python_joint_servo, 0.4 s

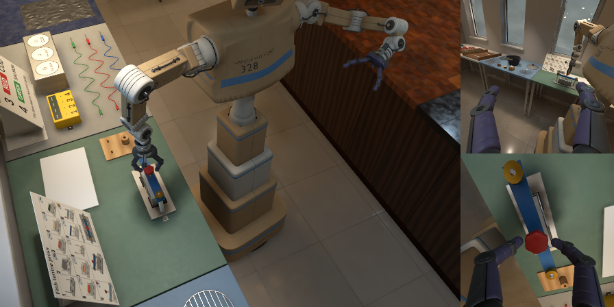R joints -43 122 -58 125 16 -11 -135, 72 -530 168, 0 0 -100, -52 -86 0, 47, tips 0 -32 146, 0 32 147. L joints 15 63 8 96 -78 51 137, 348 301 449, 17 -98 -14, -96 -20 19, 126, tips 0 75 146, 0 -74 147. Torso joints 724. Base. Camera 1051 -881 1528, -49 38 -78, 59 81 3
right.servo_j([-0.751, 2.137, -1.018, 2.186, 0.271, -0.191, -2.357])
right.gripper.move(0.047)
right.move_thumb(0.000, -0.032, 0.146)
right.move_index(0.000, 0.032, 0.147)
left.servo_j([0.263, 1.099, 0.144, 1.672, -1.370, 0.894, 2.385])
left.gripper.move(0.126)
left.move_thumb(0.000, 0.075, 0.146)
left.move_index(0.000, -0.074, 0.147)
torso.move(0.724)
base.move(0.000, 0.000, 0.000)

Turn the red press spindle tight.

right.servo_j([-0.754, 2.138, -1.012, 2.188, 0.265, -0.194, -2.352])
right.gripper.move(0.037)
right.move_thumb(0.000, -0.027, 0.146)
right.move_index(0.000, 0.027, 0.147)
left.servo_j([0.264, 1.099, 0.143, 1.671, -1.370, 0.894, 2.385])
